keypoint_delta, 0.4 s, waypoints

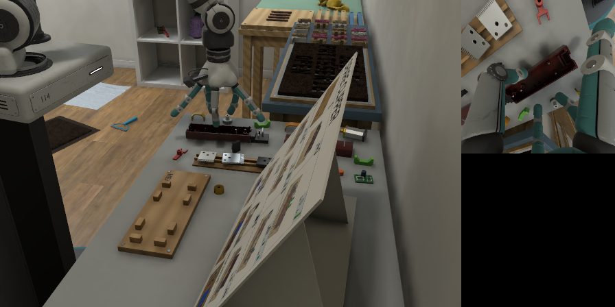R -31 498 1075, 0 100 0, 15 0 99, 67, tips 0 -42 147, 110 -36 131, 25 33 146, -25 33 146, -113 -36 129. Base. Camera 1364, 0 50 87, 100 0 0

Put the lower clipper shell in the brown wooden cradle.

R498536498501500496502500505t500500500i503499496m500500500r500500500l500500500 B500500500
